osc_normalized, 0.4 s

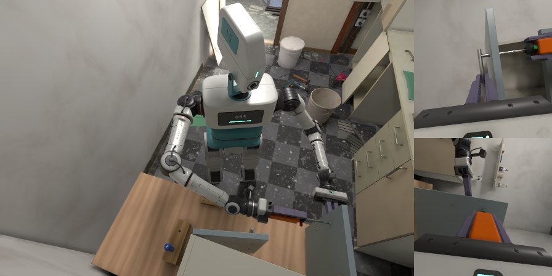R 566 185 324, 23 97 0, -2 0 100, 42. L 597 333 258, 93 -26 25, -28 -96 1, 11. Base. Camera 761 -130 1187, -56 -3 -83, 4 100 -6

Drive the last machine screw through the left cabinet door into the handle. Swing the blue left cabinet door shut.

[-0.002, -0.138, -0.019, -0.011, -0.009, -0.011, 0.50, 0.030, 0.123, -0.030, 0.006, 0.025, 0.063, 0.84, 0.000, 0.000, 0.000]
